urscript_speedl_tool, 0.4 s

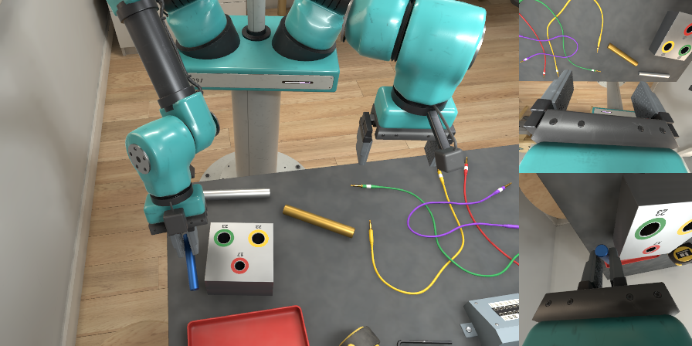R -125 646 365, 16 91 -38, 98 -9 18, 15. L 208 456 416, 0 100 0, -100 0 2, 94. Camera 732, 0 77 63, 100 0 0

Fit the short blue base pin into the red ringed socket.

speedl(in_tool([-0.045, 0.027, -0.088, -0.05, 0.20, 0.30]), a=5) # right
rq_move(255) # right
speedl(in_tool([0.000, 0.000, 0.000, 0.00, 0.00, 0.00]), a=5) # left
rq_move(0) # left
